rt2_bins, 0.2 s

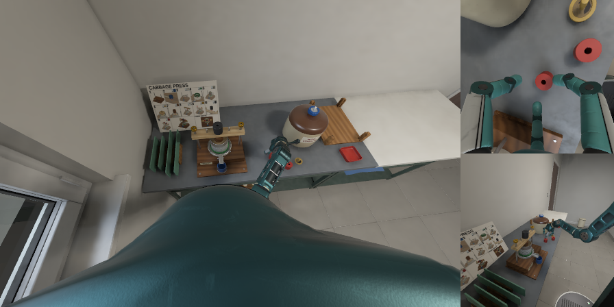R 521 -321 87, 31 -14 -94, -86 38 -34, 60, tips 0 -38 152, 33 19 152, -33 19 152. Base. Camera 96 -8 856, 49 -6 -87, -11 -99 0

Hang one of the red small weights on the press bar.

0 128 128 128 128 128 128 152 128 128 128 128 128 128 128 128 128 128 128 128
